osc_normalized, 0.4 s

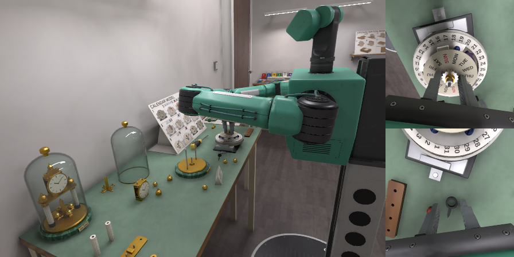R 497 -337 886, -6 10 -99, 88 47 -1, 38. L 453 -189 929, -5 -11 -99, 92 -39 0, 32. Base. Camera 108 936 1383, 42 -84 -34, -90 -43 -7

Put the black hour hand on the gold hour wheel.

[0.021, 0.005, -0.104, 0.000, 0.000, 0.000, 0.30, -0.004, 0.004, 0.298, 0.009, -0.008, 0.000, 0.41, 0.000, 0.000, 0.000]
